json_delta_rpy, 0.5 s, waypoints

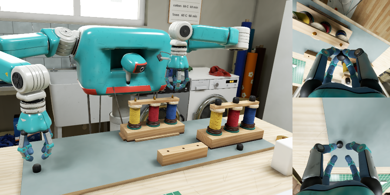R 467 -393 72, -1 0 -100, 71 71 -1, 34, tips 0 -24 123, 24 0 123, 0 24 123, -24 0 123. L 343 112 204, -1 1 -100, -95 31 1, 14, tips 0 13 122, 13 0 122, 0 -14 123, -15 0 122. Base. Camera 1123 -358 422, -88 39 -28, 39 92 5

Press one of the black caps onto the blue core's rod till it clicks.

{"right": {"position": {"x": 0.0, "y": 0.0, "z": 0.2}, "thumb": {"thumb_x": 0.0, "thumb_y": -0.2, "thumb_z": -0.7}, "index": {"index_x": 0.3, "index_y": 0.0, "index_z": 0.1}, "middle": {"middle_x": 0.0, "middle_y": 0.5, "middle_z": -0.2}, "ring": {"ring_x": -0.3, "ring_y": 0.0, "ring_z": -0.1}}, "left": {"position": {"x": -3.4, "y": -1.2, "z": -5.8}, "rotation": {"roll": -0.1, "pitch": 0.0, "yaw": -0.1}, "grip": 0.00, "thumb": {"thumb_x": 0.0, "thumb_y": -27.8, "thumb_z": -20.9}, "index": {"index_x": -36.8, "index_y": 0.0, "index_z": -32.8}, "middle": {"middle_x": 0.0, "middle_y": 40.2, "middle_z": -36.4}, "ring": {"ring_x": 36.4, "ring_y": 0.0, "ring_z": -32.3}}, "base": {"forward": 0.2, "left": 0.0, "turn_left": 0.0}}
